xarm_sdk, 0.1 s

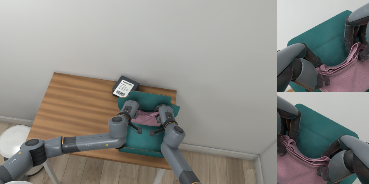R 706 -247 188, 36 30 -89, 89 18 42, 3, tips 17 39 123, 24 58 124, 6 58 125, -13 52 121. L 694 -150 187, 40 -20 -89, -91 -5 -40, 2, tips 16 -34 125, 24 -53 126, 6 -52 125, -13 -48 121. Base. Camera -11 -246 1323, 58 9 -81, 25 -97 8
right.set_servo_cartesian([705.7, -247.4, 188.2, 154.8, -11.8, 106.7])
right.set_gripper_position(26)
right.move_thumb(16.6, 38.7, 122.5)
right.move_index(24.5, 58.0, 124.4)
right.move_middle(5.6, 58.3, 124.8)
right.move_ring(-13.0, 52.1, 121.3)
left.set_servo_cartesian([694.0, -150.2, 186.9, -155.8, -12.0, -92.0])
left.set_gripper_position(17)
left.move_thumb(15.8, -34.1, 124.5)
left.move_index(24.0, -52.6, 125.5)
left.move_middle(5.6, -52.5, 125.5)
left.move_ring(-12.6, -47.8, 120.8)
base.move(0.0, 0.0, 0.0)

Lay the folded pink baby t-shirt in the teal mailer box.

right.set_servo_cartesian([708.7, -246.0, 174.7, 154.8, -11.7, 106.7])
right.set_gripper_position(0)
right.move_thumb(20.7, 63.8, 111.3)
right.move_index(23.6, 42.6, 118.3)
right.move_middle(5.6, 48.6, 120.6)
right.move_ring(-13.1, 52.0, 121.4)
left.set_servo_cartesian([697.2, -149.8, 173.0, -155.8, -12.1, -92.0])
left.set_gripper_position(0)
left.move_thumb(20.5, -68.0, 109.6)
left.move_index(22.0, -34.2, 117.4)
left.move_middle(5.6, -41.4, 119.7)
left.move_ring(-13.1, -47.7, 120.8)
base.move(-0.3, 0.0, 0.0)
